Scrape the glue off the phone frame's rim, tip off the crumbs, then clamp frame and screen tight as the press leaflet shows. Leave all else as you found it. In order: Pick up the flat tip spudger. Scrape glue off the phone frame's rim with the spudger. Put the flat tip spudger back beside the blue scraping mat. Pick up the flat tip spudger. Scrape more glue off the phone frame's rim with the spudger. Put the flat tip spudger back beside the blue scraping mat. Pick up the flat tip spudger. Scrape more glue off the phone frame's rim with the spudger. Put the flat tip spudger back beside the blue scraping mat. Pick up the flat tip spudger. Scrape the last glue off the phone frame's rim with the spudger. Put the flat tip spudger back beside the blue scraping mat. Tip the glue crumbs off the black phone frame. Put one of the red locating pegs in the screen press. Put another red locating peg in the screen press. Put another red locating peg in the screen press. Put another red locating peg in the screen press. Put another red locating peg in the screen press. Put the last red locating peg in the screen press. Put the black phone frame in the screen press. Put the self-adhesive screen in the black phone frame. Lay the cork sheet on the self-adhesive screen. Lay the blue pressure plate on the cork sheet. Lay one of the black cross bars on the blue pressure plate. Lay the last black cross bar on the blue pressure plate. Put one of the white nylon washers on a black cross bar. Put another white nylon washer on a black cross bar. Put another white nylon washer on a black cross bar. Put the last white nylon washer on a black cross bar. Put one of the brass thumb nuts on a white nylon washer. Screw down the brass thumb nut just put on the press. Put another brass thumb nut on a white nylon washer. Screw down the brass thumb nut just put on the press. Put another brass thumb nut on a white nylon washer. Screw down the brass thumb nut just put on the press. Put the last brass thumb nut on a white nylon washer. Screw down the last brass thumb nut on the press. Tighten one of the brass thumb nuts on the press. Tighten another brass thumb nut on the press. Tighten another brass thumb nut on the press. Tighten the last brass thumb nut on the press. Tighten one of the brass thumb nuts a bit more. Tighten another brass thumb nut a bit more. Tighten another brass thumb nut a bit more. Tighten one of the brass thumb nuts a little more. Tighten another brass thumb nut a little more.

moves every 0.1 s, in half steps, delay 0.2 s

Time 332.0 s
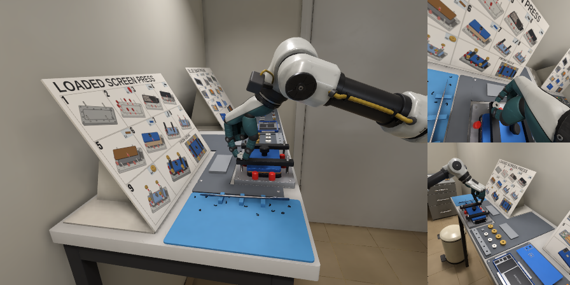C518 R513548370498600503425496566005t515532624i516559625m507545563r490542556l478542551e607526336

Rt500495500i500504500
hold
hold
Rt500497500
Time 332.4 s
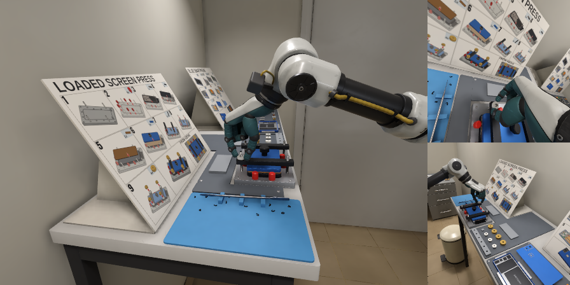C518 R513548370498600503425496566010t515529624i516563625m507545563r490542556l478542551e607526335

R501496499
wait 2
Rt500499500
R503492500
R511476512
R519460529t500502501i500502500m500499503r500499502l500499502
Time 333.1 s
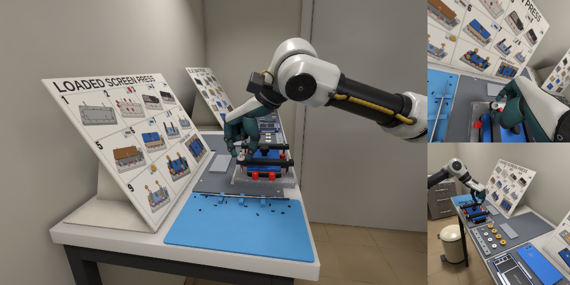C518 R513548370498600503425497566014t515526624i516564626m507545563r490542556l478542551e607526336

R533466557m500499504r500499504l501498503
R546482580m500499508l501498506
R553492593499500499500r500499506l500499504
R554494594l500500503
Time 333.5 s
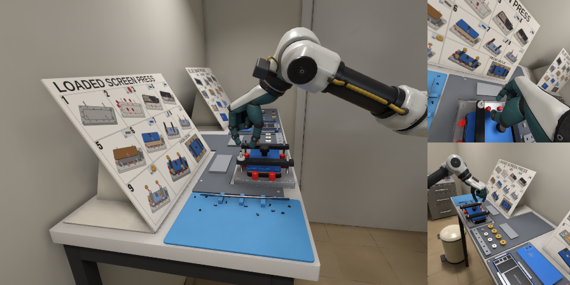C518 R518542379498600503425496566013t515527625i516566626m507544566r490541559l478540554e607526340

R554496594t500499500m499500502r500500504
R556496593m499500502r500500502l501500502
R553494593499502501500m500500502r500500502
R553498593497502500500m500500502
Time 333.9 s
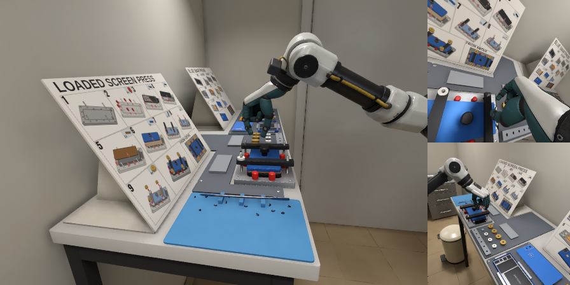C518 R529542399499600503425497566013t515527625i516567626m506543571r490540564l478540558e615530356

R551508589m500500502l500499501
R546522580
R532534552
R517538525
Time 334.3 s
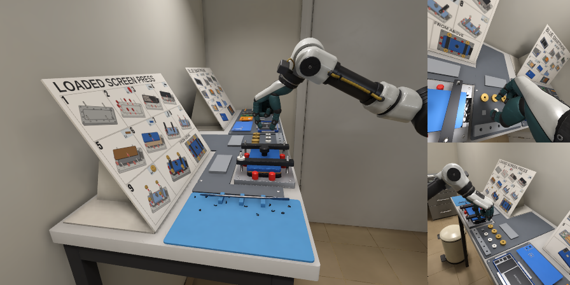C518 R539544418499600501425498566014t515526625i516567626m506543574r490540566l478539559e625529373

R507528507
R504512502
hold
hold
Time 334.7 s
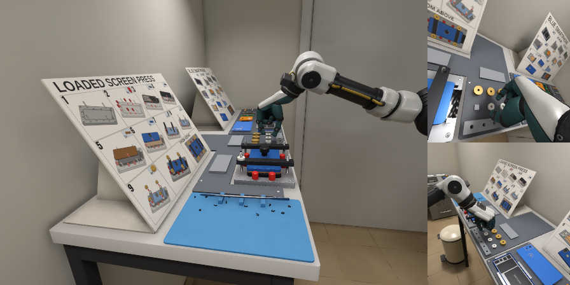C518 R542551424499600501425498566014t515526625i516567626m506543574r490540566l478539560e631531378

R501496499
hold
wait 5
R501512499
R499528499
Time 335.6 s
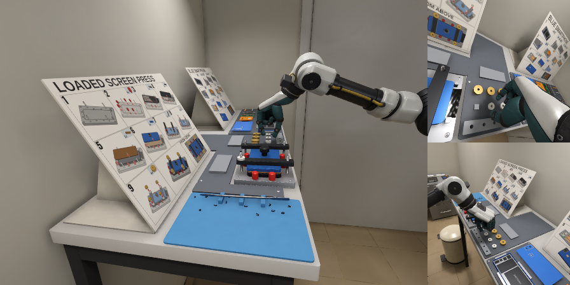C518 R542552424499600501425498566014t515526625i516567626m506543574r490540566l478539560e632531378

R499530499
R500516500
R503506500
hold
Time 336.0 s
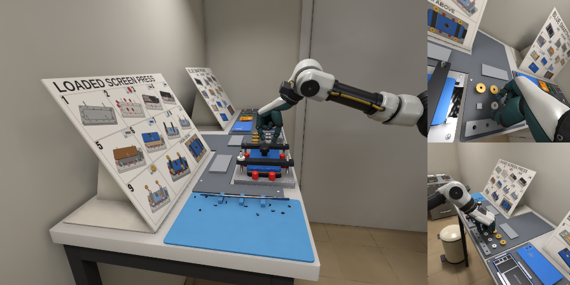C518 R542556424499600501425498566014t515526625i516567626m506543574r490540566l478539560e632532377

R503496497
Rt500506500i500494500
hold
Rt500506500i500494500
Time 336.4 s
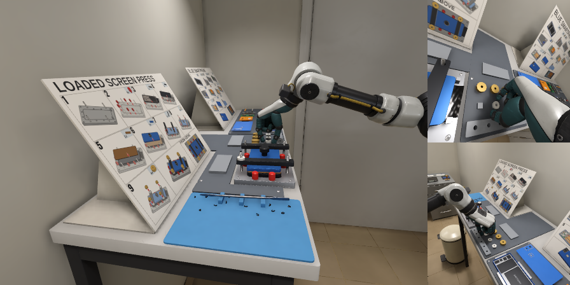C518 R542558425499600501425498566013t515527625i516567626m506543574r490540566l478539560e632532377

R501498499t499505500i500495500
Rt500503499i501495499
Rt501508497i502490497m500500498r500500498l501501498
Rt501513496i502487495m500500497r500500497
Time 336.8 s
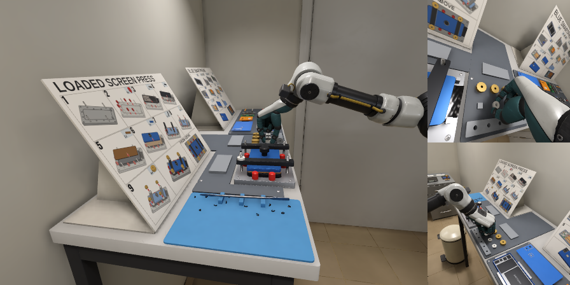C518 R542558425499600501425498566005t515532625i515561626m506543574r490540566l478539560e632532377

Rt502514495m500500497l501501497
Ri502488495m500500497r500500497
Rt502514495m500500497r500500497l501500498
Ri502487495m500500497r500500497l500500498
